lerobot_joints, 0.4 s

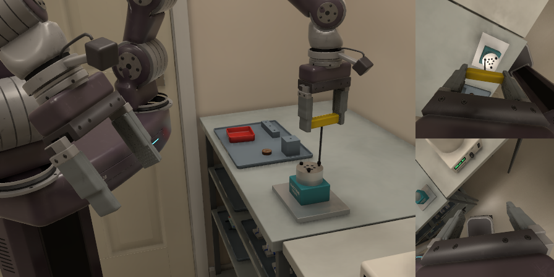R joints 27 -19 7 144 39 30 118, 322 -245 280, 47 11 -87, 8 -99 -8, 94. L joints 7 18 24 88 0 50 132, 467 235 192, -1 0 -100, -66 -75 1, 75. Torso joints 697. Base. Camera 601 -594 503, -41 83 -38, 91 41 -7
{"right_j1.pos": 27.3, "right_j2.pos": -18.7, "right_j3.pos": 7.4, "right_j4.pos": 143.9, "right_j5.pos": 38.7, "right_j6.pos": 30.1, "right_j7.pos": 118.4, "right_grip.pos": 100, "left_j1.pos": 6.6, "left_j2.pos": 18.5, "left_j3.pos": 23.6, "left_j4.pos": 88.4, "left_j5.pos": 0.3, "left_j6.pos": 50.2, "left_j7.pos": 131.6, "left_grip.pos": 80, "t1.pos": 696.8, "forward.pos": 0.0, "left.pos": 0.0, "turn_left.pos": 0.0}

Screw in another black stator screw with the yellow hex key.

{"right_j1.pos": 27.2, "right_j2.pos": -18.7, "right_j3.pos": 7.4, "right_j4.pos": 143.9, "right_j5.pos": 38.6, "right_j6.pos": 30.0, "right_j7.pos": 118.5, "right_grip.pos": 100, "left_j1.pos": 6.7, "left_j2.pos": 18.9, "left_j3.pos": 24.0, "left_j4.pos": 88.4, "left_j5.pos": 0.3, "left_j6.pos": 49.3, "left_j7.pos": 131.5, "left_grip.pos": 69, "t1.pos": 696.8, "forward.pos": -0.1, "left.pos": 0.1, "turn_left.pos": 0.0}
